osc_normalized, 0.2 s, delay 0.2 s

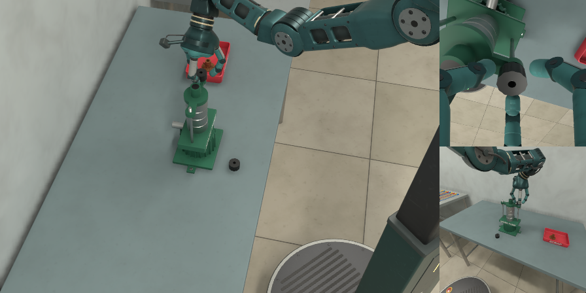R 562 181 255, 0 0 -100, 55 -84 0, 43, tips 0 -30 152, 26 15 152, -26 15 152. Base. Camera -369 773 1363, 50 -35 -79, -57 -82 0

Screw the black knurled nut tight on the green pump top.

[-0.003, -0.002, -0.005, 0.003, 0.000, -0.475, 0.75, 0.000, 0.014, -0.022, -0.039, -0.022, -0.023, 0.036, -0.021, -0.029, 0.000, 0.000, 0.000]
